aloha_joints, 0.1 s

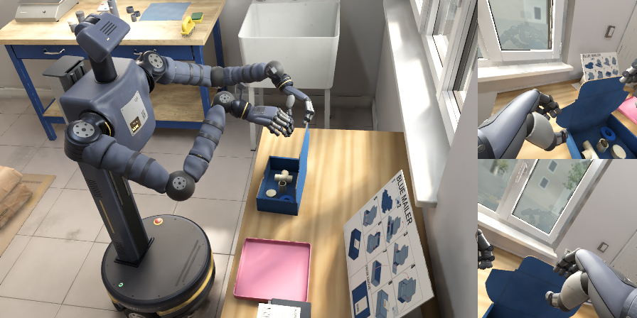R joints 65 3 -61 96 0 -90 68, 630 78 1055, 52 11 -85, 85 -8 52, 39, tips 15 18 125, 21 72 125, 4 72 125, -12 72 121, -27 75 109. L joints 43 46 -26 90 75 -57 32, 644 237 982, 9 -66 -74, -99 -2 -10, 32, tips 15 -23 124, 21 -70 125, 4 -71 126, -12 -71 122, -27 -73 109. Torso joints 656. Base. Camera 926 -1061 1961, -29 70 -65, 95 31 -9
[0.754, 0.803, -0.456, 1.579, 1.305, -1.003, 0.554, 0.33, 0.015, -0.023, 0.124, 0.021, -0.070, 0.125, 0.004, -0.071, 0.126, -0.012, -0.071, 0.122, -0.027, -0.073, 0.109, 1.140, 0.044, -1.062, 1.669, -0.007, -1.564, 1.190, 0.41, 0.015, 0.018, 0.125, 0.021, 0.072, 0.125, 0.004, 0.072, 0.125, -0.012, 0.072, 0.121, -0.027, 0.075, 0.109, 0.656, 0.000, 0.000, 0.000]

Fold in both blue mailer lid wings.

[0.805, 0.764, -0.482, 1.507, 1.263, -1.019, 0.594, 0.33, 0.015, -0.024, 0.124, 0.021, -0.070, 0.125, 0.004, -0.071, 0.125, -0.012, -0.071, 0.122, -0.027, -0.072, 0.109, 1.221, 0.057, -1.007, 1.563, 0.163, -1.543, 1.061, 0.33, 0.015, 0.023, 0.125, 0.021, 0.069, 0.125, 0.004, 0.069, 0.125, -0.012, 0.069, 0.121, -0.027, 0.072, 0.109, 0.656, 0.000, 0.000, 0.000]
